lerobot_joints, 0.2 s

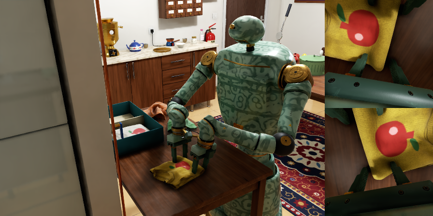R joints 56 15 -53 92 85 -121 6, 519 -56 798, 12 13 -98, 99 0 12, 56. L joints 58 18 -57 95 87 -118 7, 513 62 798, 12 -13 -98, -99 0 -12, 56. Torso joints 261. Base. Camera 1277 771 1520, -58 -72 -38, -76 64 -5
{"right_j1.pos": 55.6, "right_j2.pos": 15.1, "right_j3.pos": -52.6, "right_j4.pos": 92.5, "right_j5.pos": 85.4, "right_j6.pos": -121.3, "right_j7.pos": 5.6, "right_grip.pos": 51, "left_j1.pos": 57.9, "left_j2.pos": 18.3, "left_j3.pos": -57.0, "left_j4.pos": 94.5, "left_j5.pos": 87.1, "left_j6.pos": -117.8, "left_j7.pos": 7.0, "left_grip.pos": 51, "t1.pos": 261.4, "forward.pos": 0.0, "left.pos": 0.0, "turn_left.pos": 0.0}

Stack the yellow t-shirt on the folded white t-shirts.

{"right_j1.pos": 55.6, "right_j2.pos": 15.1, "right_j3.pos": -52.6, "right_j4.pos": 92.2, "right_j5.pos": 85.3, "right_j6.pos": -121.1, "right_j7.pos": 5.4, "right_grip.pos": 51, "left_j1.pos": 57.8, "left_j2.pos": 18.2, "left_j3.pos": -57.0, "left_j4.pos": 94.1, "left_j5.pos": 87.1, "left_j6.pos": -117.7, "left_j7.pos": 6.8, "left_grip.pos": 51, "t1.pos": 261.0, "forward.pos": 0.0, "left.pos": 0.0, "turn_left.pos": 0.0}
